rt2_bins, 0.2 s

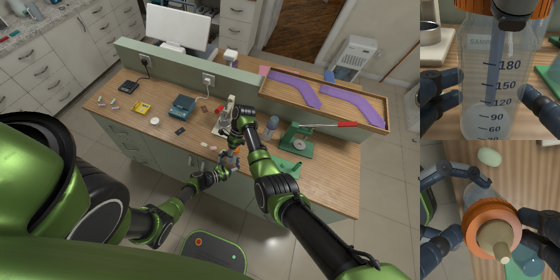R 568 75 135, 16 -1 -99, 98 -10 16, 49, tips 0 -33 144, 12 33 146, -12 34 146. L 565 75 48, 97 -18 -19, -18 -98 0, 50, tips 0 35 145, 12 -32 146, -12 -33 146. Base. Camera 99 26 948, 49 19 -85, 35 -94 0

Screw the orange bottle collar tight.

0 128 129 128 128 128 83 189 128 131 128 128 125 128 128 125 127 128 128 128 128 128 128 183 128 128 128 128 128 128 128 128 128 128 128 128
